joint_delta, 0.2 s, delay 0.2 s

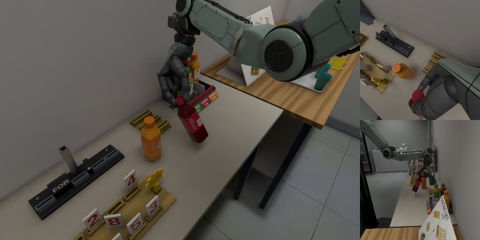R joints 7 32 63 22 -107 -12, 583 34 196, -72 20 -66, 68 36 -64, 13, tips 19 35 148, 21 79 149, 8 54 75, -14 52 67. Torso joints 837. Base. Camera 168 388 606, 56 -48 -68, -64 -77 2

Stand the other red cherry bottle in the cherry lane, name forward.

R500495514499490504487t507522493i503481495m500500501r500499500 B557500500
